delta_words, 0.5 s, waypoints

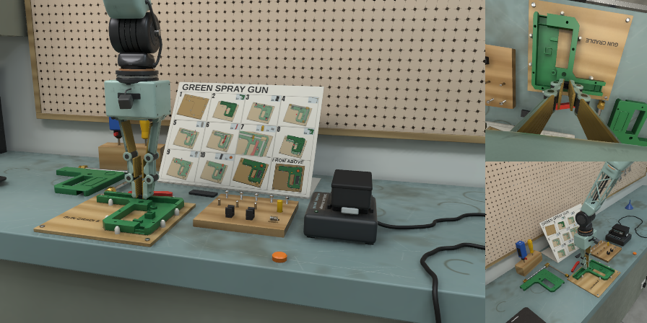R -225 299 963, 0 100 0, -96 0 26, 13. Camera 349, 0 24 97, 100 -1 0

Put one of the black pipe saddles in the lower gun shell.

R up 2 tipaway 0 open 15
